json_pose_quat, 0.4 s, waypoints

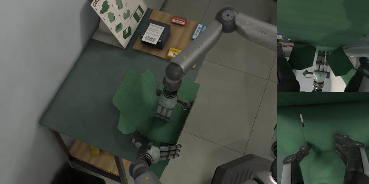R 563 -36 820, 7 5 -100, 0 100 5, 62, tips 0 -41 145, 23 39 147, 0 39 146, -23 39 147. L 547 134 831, 4 -79 -62, 100 6 -1, 126, tips 0 102 125, 23 -103 129, 0 -102 129, -23 -103 128. Base. Camera 284 731 2371, 24 -45 -86, -92 -40 -5
{"right": {"position": [0.563, -0.036, 0.820], "rotation": [0.033, 0.001, 0.999, 0.024], "gripper": 0.062, "thumb": [0.000, -0.041, 0.145], "index": [0.023, 0.039, 0.147], "middle": [0.000, 0.039, 0.146], "ring": [-0.023, 0.039, 0.147]}, "left": {"position": [0.547, 0.134, 0.831], "rotation": [0.314, 0.616, 0.655, -0.304], "gripper": 0.126, "thumb": [0.000, 0.102, 0.125], "index": [0.023, -0.103, 0.129], "middle": [0.000, -0.102, 0.129], "ring": [-0.023, -0.103, 0.128]}, "base": [0.000, 0.000, 0.000]}

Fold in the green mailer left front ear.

{"right": {"position": [0.562, -0.037, 0.806], "rotation": [0.041, 0.004, 0.999, 0.011], "gripper": 0.065, "thumb": [0.000, -0.044, 0.145], "index": [0.023, 0.054, 0.148], "middle": [0.000, 0.039, 0.147]}, "left": {"position": [0.543, 0.128, 0.836], "rotation": [0.311, 0.634, 0.633, -0.317], "thumb": [0.000, 0.090, 0.137], "index": [0.023, -0.088, 0.138], "middle": [0.000, -0.088, 0.138], "ring": [-0.023, -0.102, 0.128]}, "base": [0.000, -0.001, 0.000]}
